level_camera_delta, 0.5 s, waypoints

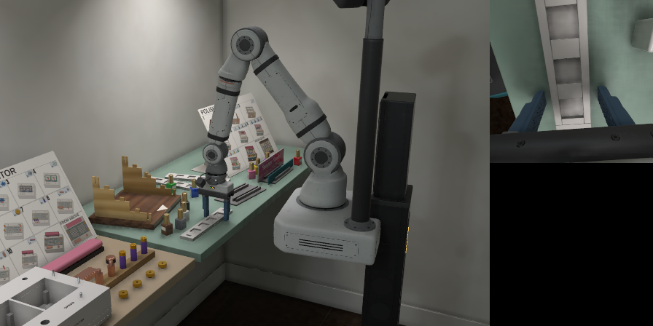R -90 794 1855, 0 100 0, -89 0 46, 66. Camera 807, 0 31 95, 100 -1 0

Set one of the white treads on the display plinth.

R500501500500500500472
